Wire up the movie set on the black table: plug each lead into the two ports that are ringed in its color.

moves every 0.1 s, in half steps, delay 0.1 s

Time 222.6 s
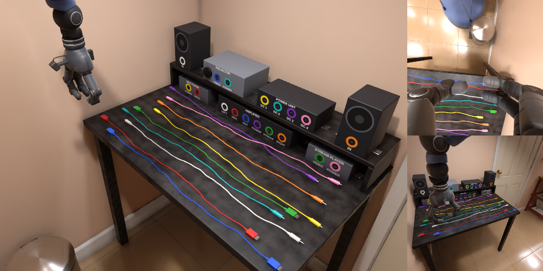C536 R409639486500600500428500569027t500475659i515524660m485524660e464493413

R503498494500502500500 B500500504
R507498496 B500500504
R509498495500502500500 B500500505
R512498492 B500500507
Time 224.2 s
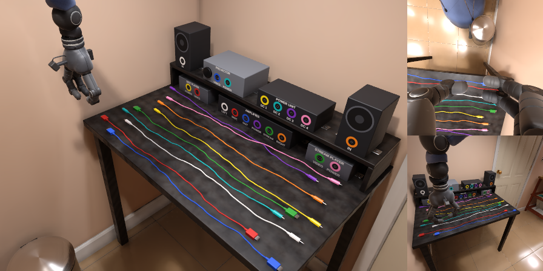C536 R408639486500600500428500569027t500475659i515524660m485524660e469492418

R537498479500508500500e529498475 B500500518
R536496478500508500500e529500475 B500500519
R537496476500508500500e533504474 B500500520
R539498475500508500500e532500472 B500500520
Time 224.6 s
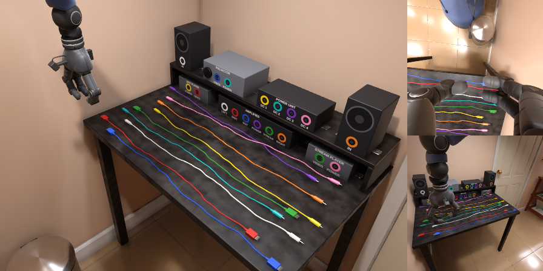C536 R408639486500600500428500569027t500475659i515524660m485524660e471491421

R541500475500508500500 B500500520
R541498476499508498500 B500500521
R543498475499508498500 B500500522
R543498474500508500500 B500500523
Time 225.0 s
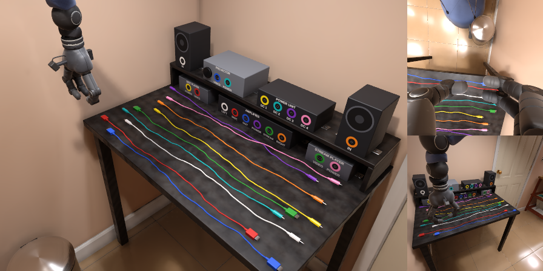C536 R408639487500600500428500569027t500475659i515524660m485524660e473491424

R544498472500510500500e536502470 B500500523
R546498472500510500500e536498469 B500500523
R546496471500510500500 B500500524
R546498470499510498500 B500500524
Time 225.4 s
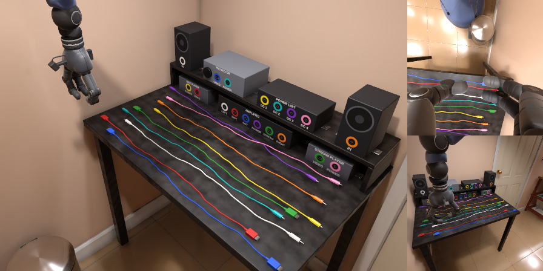C536 R408639487500600500428500569027t500475659i515524660m485524660e474490426

R547498473499510498500 B500500524
R547498472498508501500e541500463 B500500524
R548496470500508500500e541498462 B500500525
R549496471500510500500e540504464 B500500525
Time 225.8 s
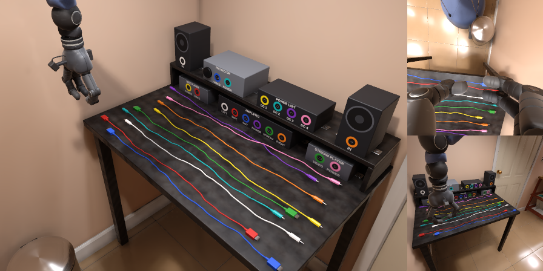C536 R408639487500600500427500569027t500475659i515524660m485524660e477490430

R549498470499510498500e541504465 B500500525
R549498469499510498500e541504463 B500500525
R548498471500510500500e543502462 B500500525
R548498472500510500500e545504460 B500500525
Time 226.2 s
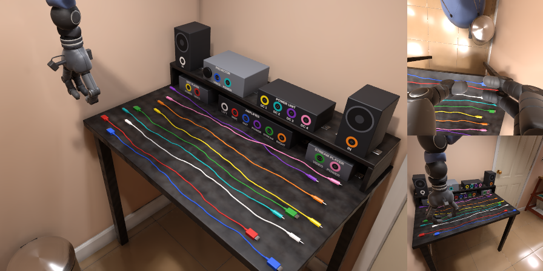C536 R407639487500600500427500569027t500475659i515524660m485524660e478490433

R550496470500510500500e540504463 B500500524
R549498472500510500500 B500500524
R547496471500510500500 B500500524
R547498470498510498500 B500500524
